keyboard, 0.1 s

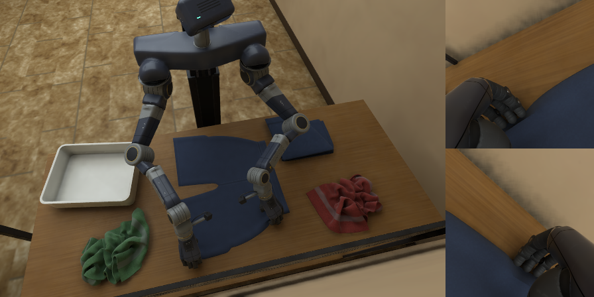R -125 1064 122, 0 100 0, 29 0 -96, 45, tips 14 16 124, 21 76 126, 4 76 125, -12 76 122, -27 78 109. L 182 1064 272, 0 100 0, -59 0 80, 45, tips 15 -16 124, 21 -76 126, 4 -76 125, -12 -76 122, -27 -78 109. Base. Camera 1079, -1 86 50, 100 1 0

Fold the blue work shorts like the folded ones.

R> w1 x9 index 0 -2 0 ring 0 -1 0 little 0 -1 0 L> a1 w1 x8 index 0 1 0 ring 0 1 0 little 0 2 0
